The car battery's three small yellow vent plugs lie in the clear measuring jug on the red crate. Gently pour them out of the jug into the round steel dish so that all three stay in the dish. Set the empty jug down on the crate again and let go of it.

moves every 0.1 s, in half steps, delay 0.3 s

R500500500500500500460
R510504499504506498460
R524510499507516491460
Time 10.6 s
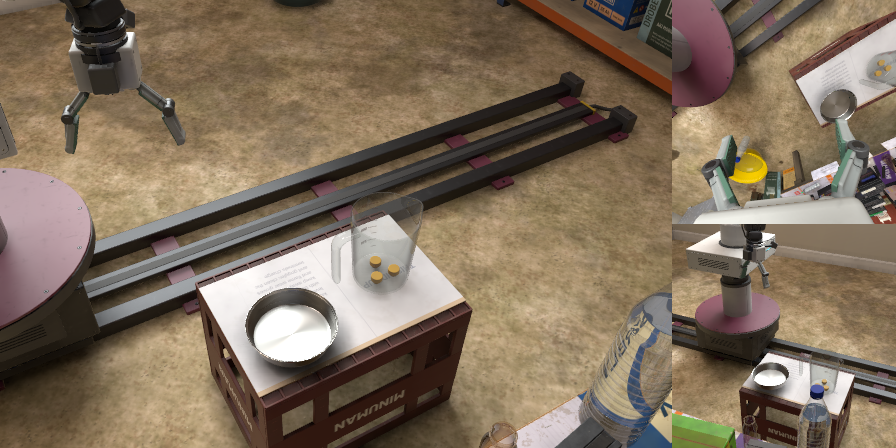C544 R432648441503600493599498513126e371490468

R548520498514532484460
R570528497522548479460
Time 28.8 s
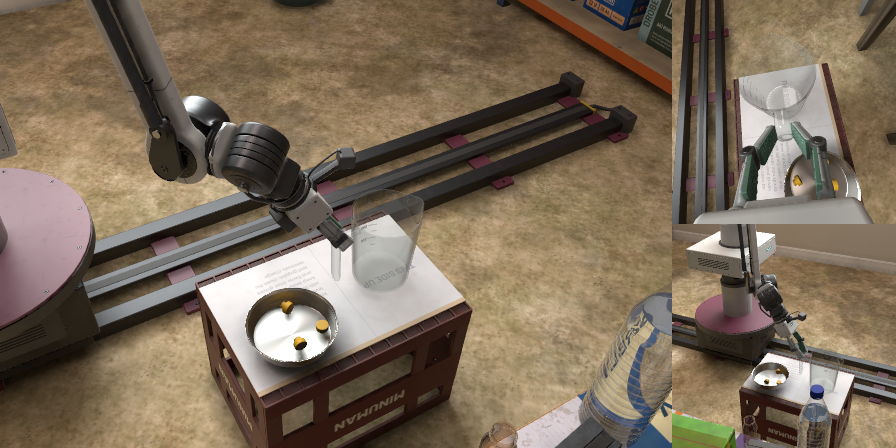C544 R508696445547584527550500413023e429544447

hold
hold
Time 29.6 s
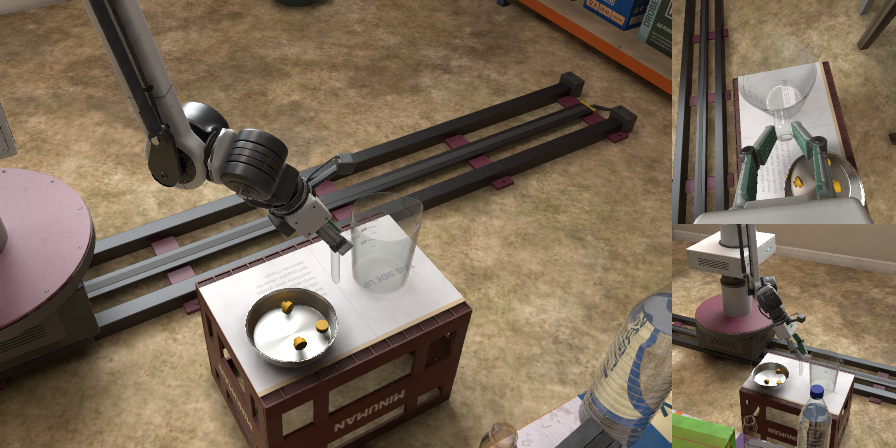C544 R507697445547584527549500413029e429546447

R496490499500500500540
R487472492500500500540
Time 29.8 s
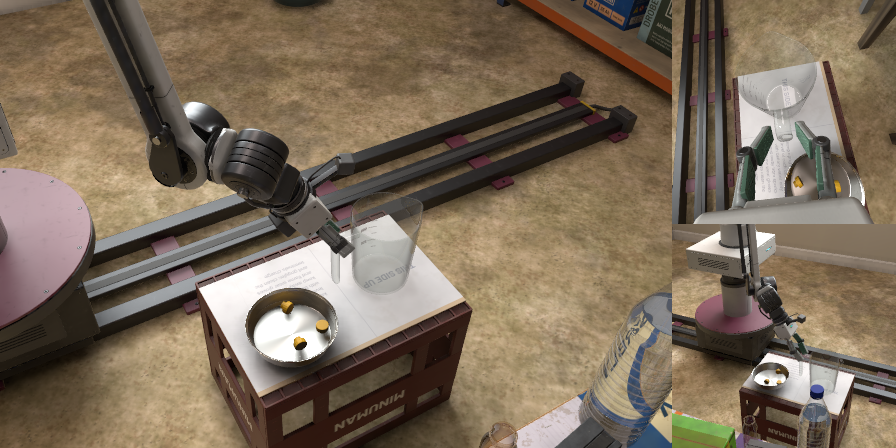C544 R507697445547584527549500413035e429546447

R474444485500500500540
R463418478500500500540
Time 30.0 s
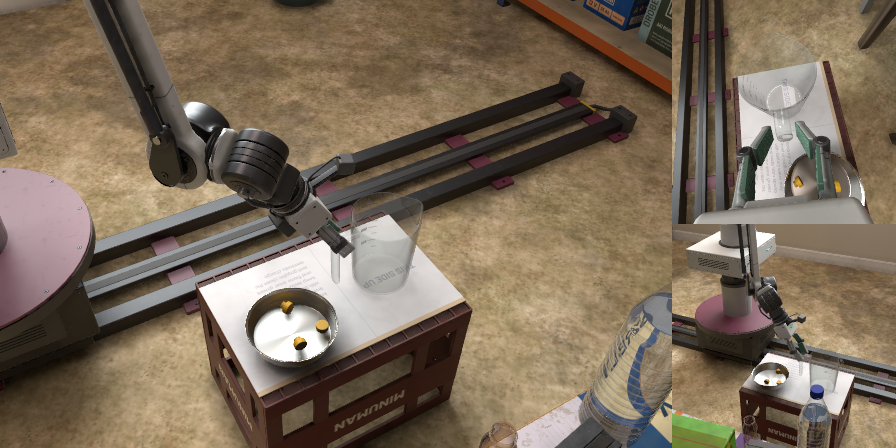C544 R507697445547584527549500413037e429546447

R459398477500500500540
R461388477500500500540
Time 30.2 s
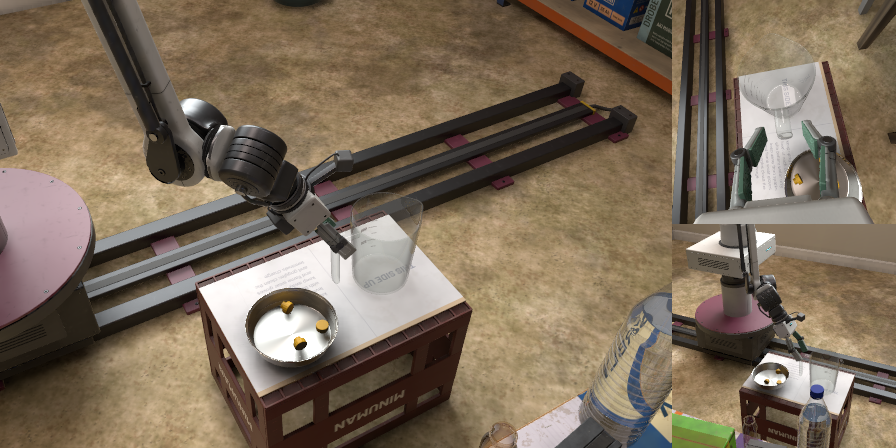C544 R506695444547584527549500413060e428544447

R469396482500500498530
R478416489
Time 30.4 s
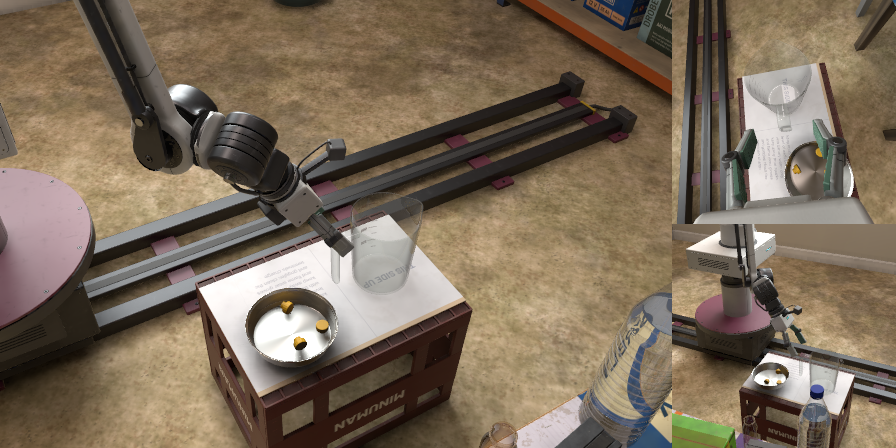C544 R503687443547584527549500413088e425538446

R489444493
R496472497500500500500
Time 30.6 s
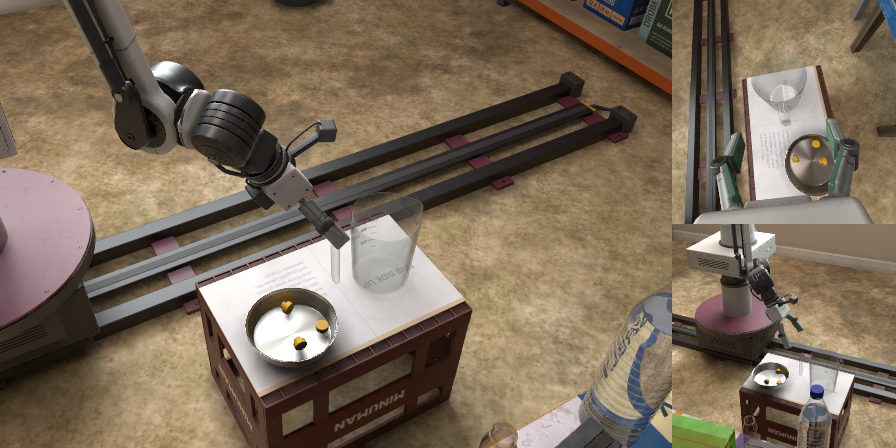C544 R500678441547584527549500413117e419530447

R500490500
hold
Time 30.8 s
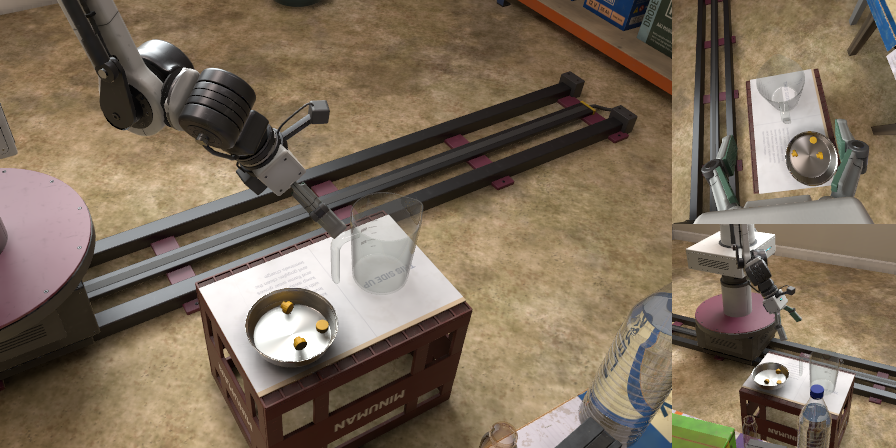C544 R498670440547584527550500413125e413523448

hold
R500500500
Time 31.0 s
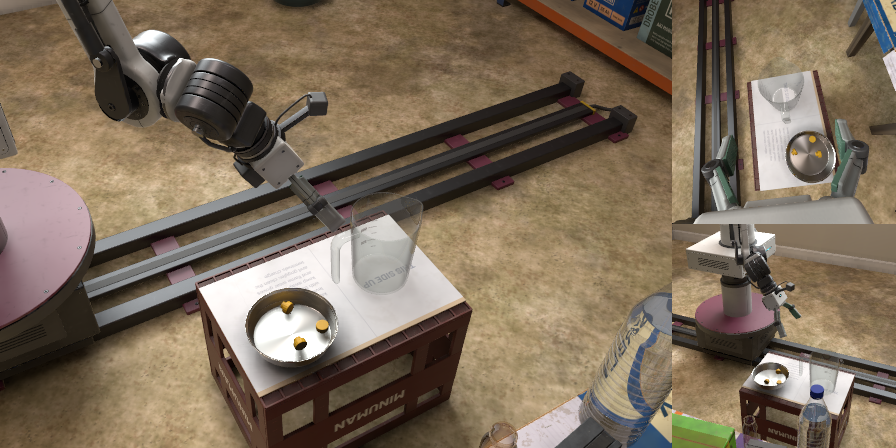C544 R497668439547584527550500413125e411520448

hold
hold
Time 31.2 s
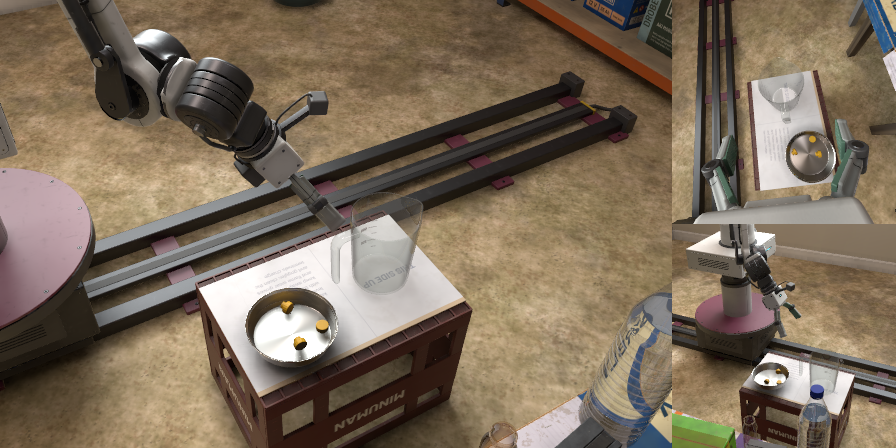C544 R498668439547584527550500413125e411520448

hold
hold
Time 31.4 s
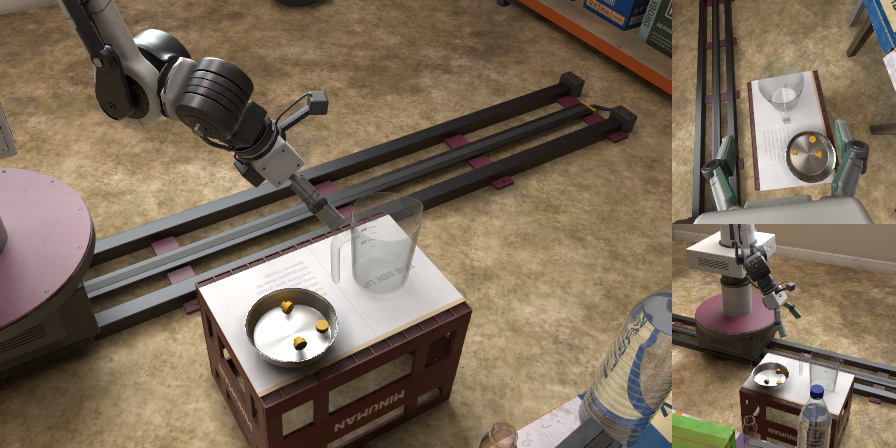C544 R498668439547584527550500413125e411520448

hold
hold
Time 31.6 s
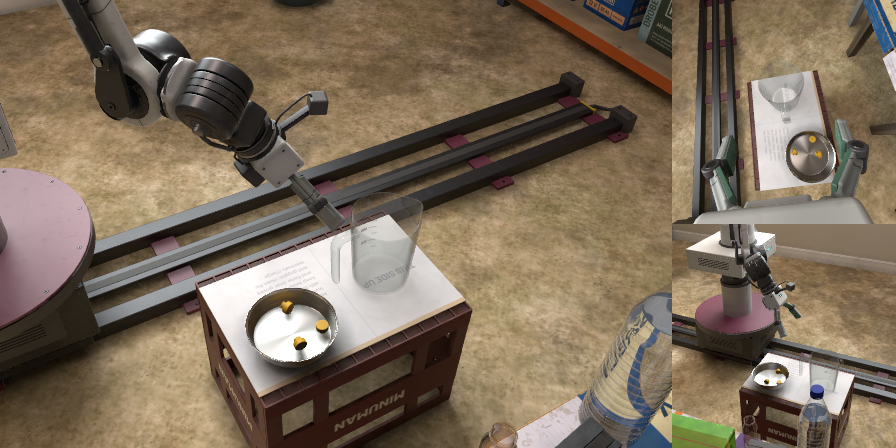C544 R498668439547584527550500413125e411520448

hold
hold
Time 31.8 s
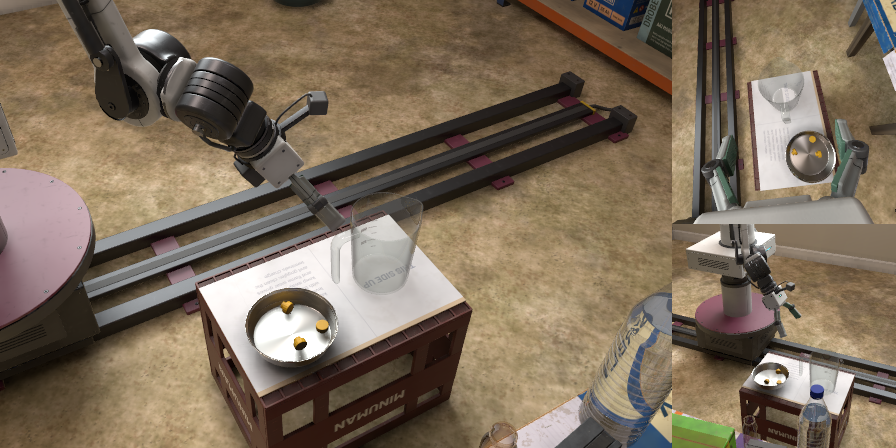C544 R498668439547584527550500413125e411520448

done
